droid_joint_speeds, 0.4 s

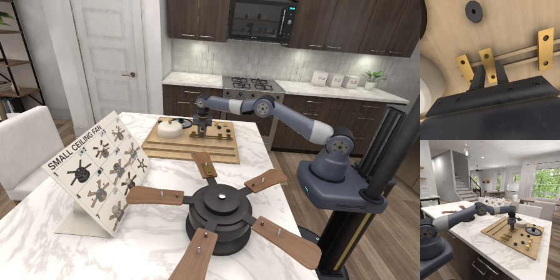R joints 23 80 12 -8 84 66, 693 -308 32, 0 -15 -99, -100 -1 0, 25. Torso joints 560. Base. Camera 639 844 614, 0 -88 -47, -100 -4 7

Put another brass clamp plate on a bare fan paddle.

[-0.11, -0.49, 0.68, 0.00, -0.18, 0.00, 0.85, 0.000, 0.000, 0.000, 0.000]
